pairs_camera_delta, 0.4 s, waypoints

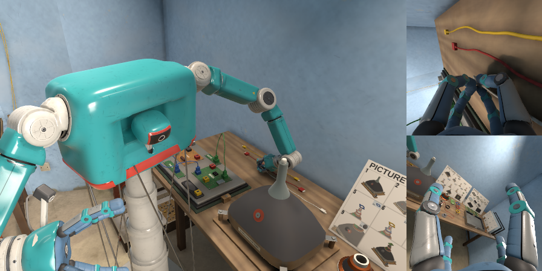R -132 165 431, 96 -6 27, 27 44 -85, 126, tips 0 -73 123, 72 0 123, 0 72 123, -72 0 123. L 284 146 1388, -47 19 86, 81 48 34, 4, tips 0 14 121, 5 0 116, 0 -4 116, -13 0 122. Base. Camera 801, 0 -88 -47

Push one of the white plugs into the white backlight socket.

R: position x=-1 y=+0 z=+0 | L: position x=-40 y=-55 z=+52 rotation rx=+0.2 ry=+10.9 rz=-6.8 grip=-4 thumb thumb_x=+0 thumb_y=-14 thumb_z=-8 index index_x=-11 index_y=+0 index_z=-7 middle middle_x=+0 middle_y=+10 middle_z=-6 ring ring_x=+23 ring_y=+0 ring_z=-16 | base forward=+0 left=+0 turn_left=+0.0
